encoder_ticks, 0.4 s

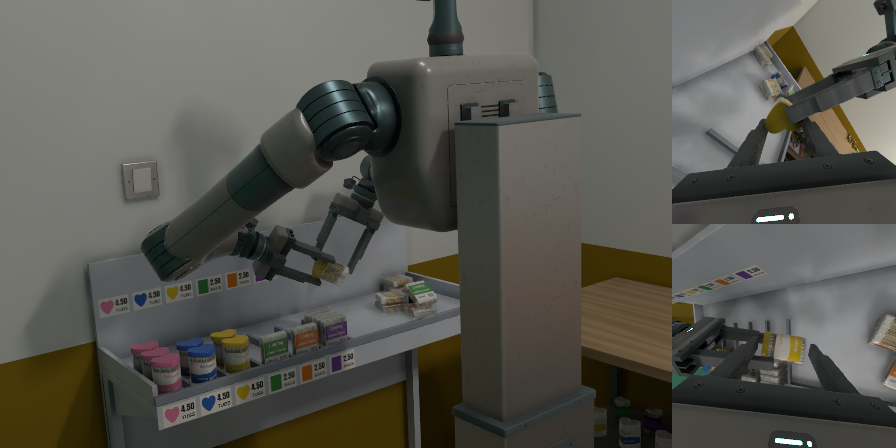R joints 78 43 -99 113 -111 49 87, 587 -95 168, 21 43 -88, -17 -87 -47, 94. L joints 51 28 -71 83 -64 52 -9, 580 -57 156, -16 -88 -45, -49 -32 81, 61. Torso joints 921. Base. Camera -991 999 630, 80 -56 -19, -58 -81 -5
2931,2537,919,3328,788,2604,3043,94,2632,2365,1244,2996,1324,2637,1942,61,921,0,0,2048

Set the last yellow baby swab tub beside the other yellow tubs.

2978,2639,888,3433,751,2682,3023,91,2652,2384,1237,3013,1289,2664,1879,59,921,0,0,2048
